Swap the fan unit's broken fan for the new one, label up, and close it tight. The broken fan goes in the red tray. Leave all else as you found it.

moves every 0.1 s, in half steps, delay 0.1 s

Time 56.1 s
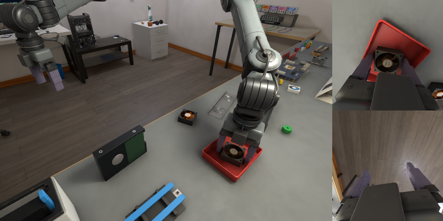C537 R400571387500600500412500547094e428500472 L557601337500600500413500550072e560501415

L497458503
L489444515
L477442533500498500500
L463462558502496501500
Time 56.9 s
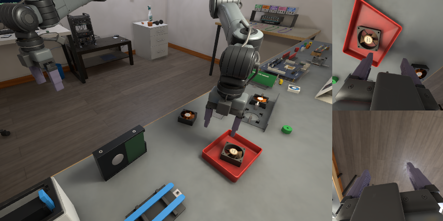C537 R400571387500600500412500547094e428500472 L546588353500600500412500548072e556510439

L442502587502494501500
L440502584502496501500
L445502577500496500500
L460508561
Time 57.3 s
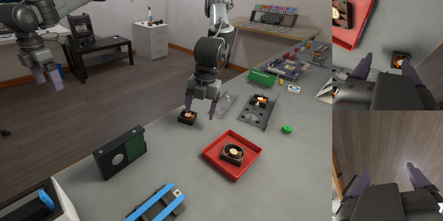C537 R400571387500600500412500547094e428500472 L533588372500600500410500544075e555512456

L475516538500498500500
L489516515
L497512503
hold
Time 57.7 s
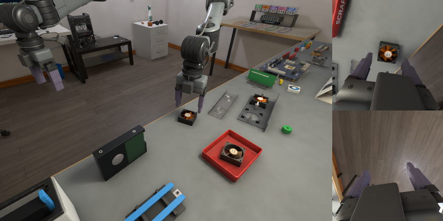C537 R400571387500600500412500547094e428500472 L526590382501600500409501542075e558512462

hold
hold
L499516502
L499534502
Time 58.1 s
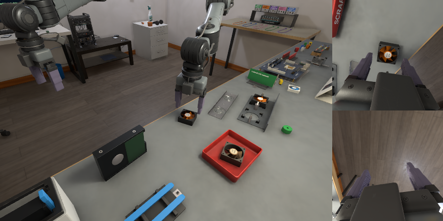C537 R400571387500600500412500547094e428500472 L526591382500600500409500542075e558512462

L499544502
L500544500
L501532498
L500516500
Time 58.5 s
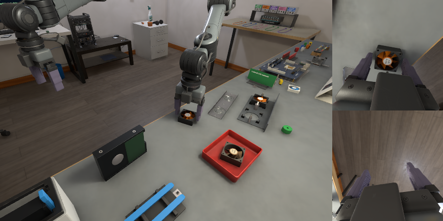C537 R400571387500600500412500547094e428500472 L526601382501600500410500543075e559512459

L500506500
L500502500
hold
L500500500500500500471
hold
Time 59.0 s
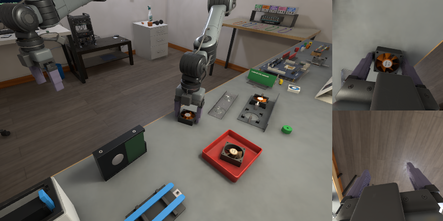C537 R400571387500600500412500547094e428500472 L526602382500600500410500543075e559512458

hold
hold
hold
hold
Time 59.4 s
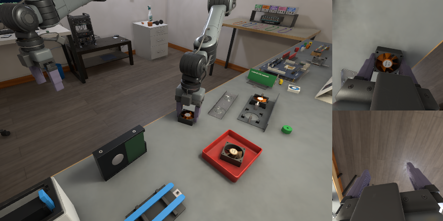C537 R400571387500600500412500547094e428500472 L526602382500600500410500543059e559512458

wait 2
L500478500
L502452501
L508430502
L520422502
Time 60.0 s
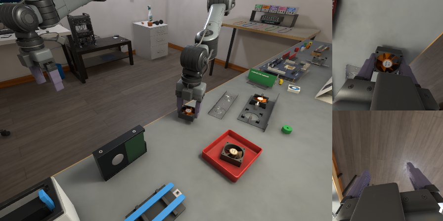C537 R400571387500600500412500547094e428500472 L526595382500600500410500543059e559512460

L553442504502504501500
L586472506502508501500
L606492508500508500500
L610498509500508500500
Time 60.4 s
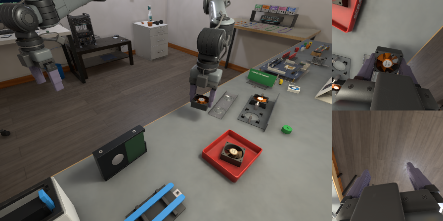C537 R400571387500600500412500547094e428500472 L540585383500600500411499546059e555511468

L609500507500510500500
L609500507501508498500
L611500507501508498500
L610500509500508500500
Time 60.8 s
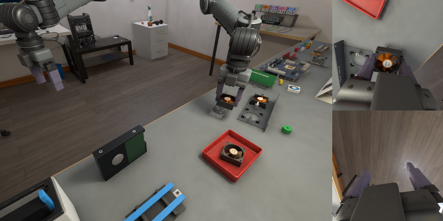C537 R400571387500600500412500547094e428500472 L565585385500600501414499552059e553511470

L608500509498508499500
L603502507499508497500
L578510505501506498500
L546520502500504500500
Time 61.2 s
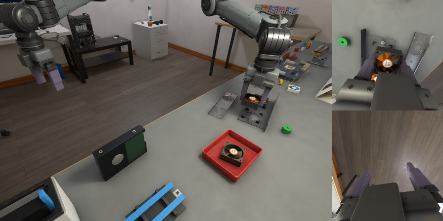C537 R400571387500600500412500547094e428500472 L588585387500600500418500557059e555511465

L518522502
L506514502
L500506500
hold
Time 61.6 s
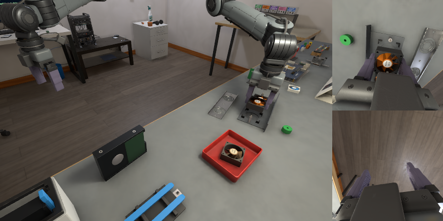C537 R400571387500600500412500547094e428500472 L592589387500600500419500558059e560511464

hold
hold
L500518500
L500536500
L502540501
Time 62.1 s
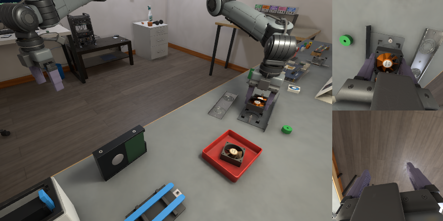C537 R400571387500600500412500547094e428500472 L592591387500600500419500558059e561511464

L502536501
L500526500
L500518500
L500514500
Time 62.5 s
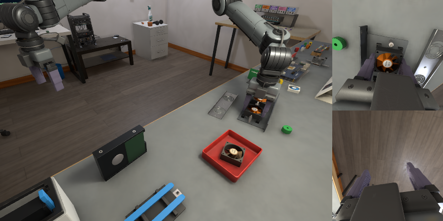C537 R400571387500600500412500547094e428500472 L592599387500600500418500558059e566510463

L500510500
hold
L500502500
hold
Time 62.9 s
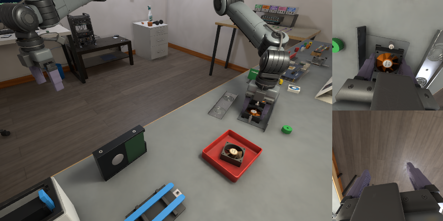C537 R400571387500600500412500547094e428500472 L592601387500600500418500558059e567510463

hold
L500500500500500500517
hold
hold
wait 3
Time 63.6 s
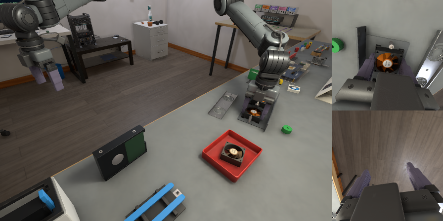C537 R400571387500600500412500547094e428500472 L592601387500600500418500558067e567510463

L499498502
L498478499
L497456501
L486440510
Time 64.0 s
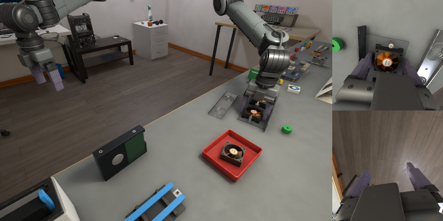C537 R400571387500600500412500547094e428500472 L592599387500600500418500558076e566510464

L473436527
L451458550
L433484567502498501500
L424500575
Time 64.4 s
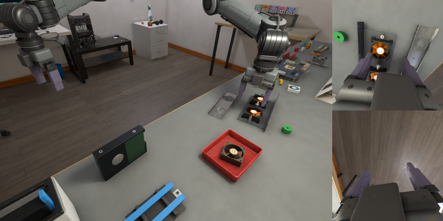C537 R400571387500600500412500547094e428500472 L586587393500600499418501558076e555511471

L428504570500498500500
L449514551
L470526530
L488524511
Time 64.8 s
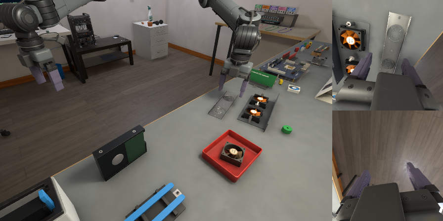C537 R400571387500600500412500547094e428500472 L571588408500600500418500557076e554505488

L495516503
hold
hold
L502500501
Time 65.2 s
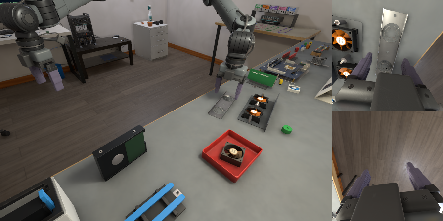C537 R400571387500600500412500547094e428500472 L569592409500600500418500557076e557505490

hold
L500504500
L500518500
L502534501
L500546500
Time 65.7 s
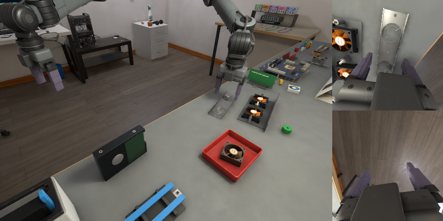C537 R400571387500600500412500547094e428500472 L569593409500600500418500557076e558505489

L500548500
L499536502
L500518500
L500508500
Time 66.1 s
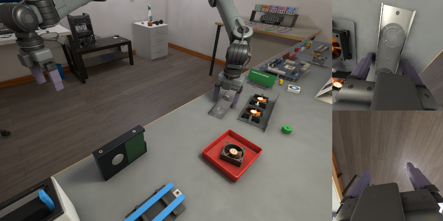C537 R400571387500600500412500547094e428500472 L570603409500600500418500557076e563505486

hold
hold
L500498500500500500469
hold
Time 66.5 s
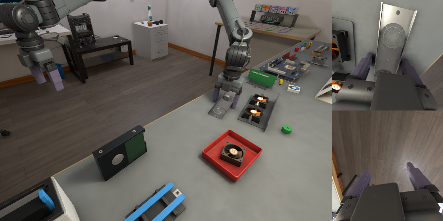C537 R400571387500600500412500547094e428500472 L570604409500600500418500557076e564505486

hold
hold
hold
hold
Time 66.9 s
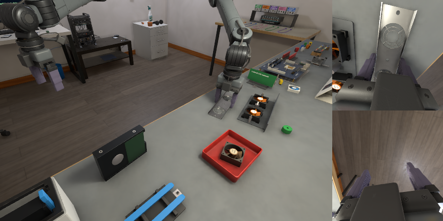C537 R400571387500600500412500547094e428500472 L570604409500600500418500557059e564505486

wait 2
L500482500
L500462500
L503438499
L512422495
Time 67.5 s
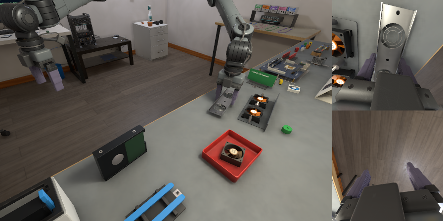C537 R400571387500600500412500547094e428500472 L570598409500600500418500557059e562505488

L538434487
L563460480
L582482473e475524438
L591496470500502500500e500522431
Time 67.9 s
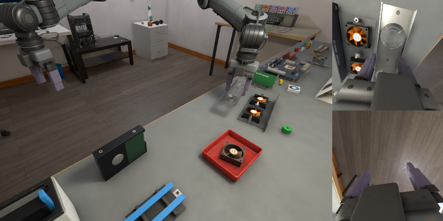C537 R400571387500600500412500547094e428500472 L580586406500600500418500557059e552507485

L591502470
L584504472
L556514482
L526524491
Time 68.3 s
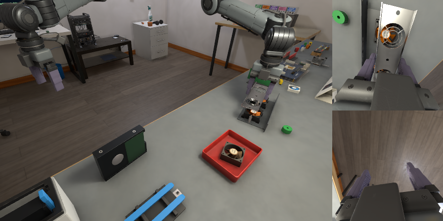C537 R400571387500600500412500547094e428501472 L598587400500600500418500557059e556511471

L509524499
L502514501
hold
hold
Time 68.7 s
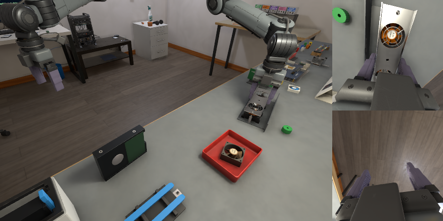C537 R400571387500600500412500547094e428500472 L600591399500600500418500557059e562510470

hold
hold
L503506499
L503514499
L502516501
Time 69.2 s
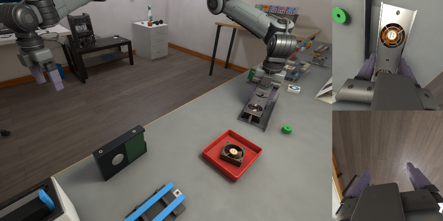C537 R400571387500600500412500547094e428500472 L600592399500600500418500557059e562510470

L500514500
L500512500
L500510500
hold
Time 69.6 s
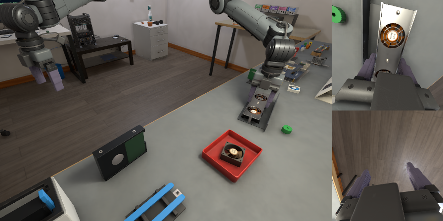C537 R400571387500600500412500547094e428500472 L600596399500600500418500557059e564510471

L500500500
hold
hold
L500500500500500500514
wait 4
